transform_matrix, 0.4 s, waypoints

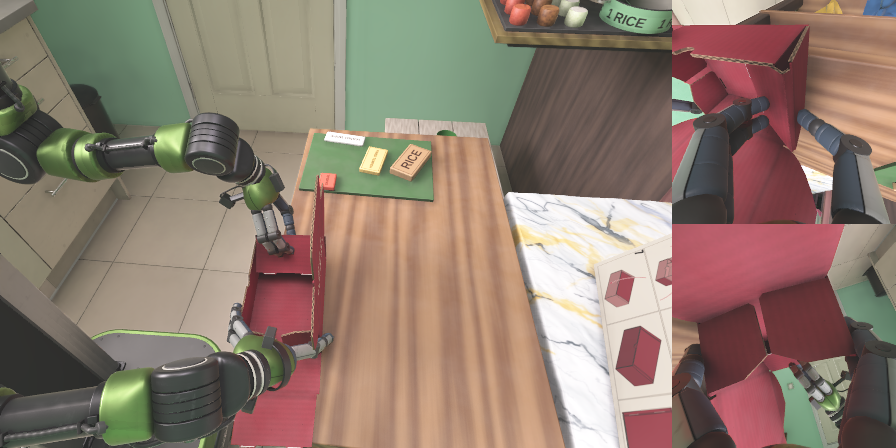R 469 29 46, -7 79 -61, -98 7 21, 126, tips 0 -92 134, 12 66 147, -12 70 148. L 468 187 77, 39 -35 -85, 14 94 -32, 29, tips 0 22 145, 12 -24 147, -12 -24 146. Base. Camera 599 -277 663, -5 66 -75, 100 7 -1
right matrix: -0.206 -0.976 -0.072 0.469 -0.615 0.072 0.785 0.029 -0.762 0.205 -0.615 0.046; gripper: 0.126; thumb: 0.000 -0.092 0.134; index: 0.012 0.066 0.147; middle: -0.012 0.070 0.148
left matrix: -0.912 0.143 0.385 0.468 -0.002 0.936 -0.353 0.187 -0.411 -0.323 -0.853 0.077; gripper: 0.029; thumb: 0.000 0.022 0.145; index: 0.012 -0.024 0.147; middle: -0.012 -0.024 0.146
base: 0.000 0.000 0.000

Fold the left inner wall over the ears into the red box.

right matrix: -0.201 -0.976 -0.079 0.469 -0.616 0.063 0.785 0.030 -0.762 0.206 -0.614 0.046; thumb: 0.000 -0.088 0.137; index: 0.012 0.064 0.147; middle: -0.012 0.069 0.148
left matrix: -0.948 0.093 0.304 0.475 -0.024 0.932 -0.361 0.188 -0.317 -0.349 -0.882 0.077; gripper: 0.015; thumb: 0.000 0.021 0.145; index: 0.012 -0.018 0.145
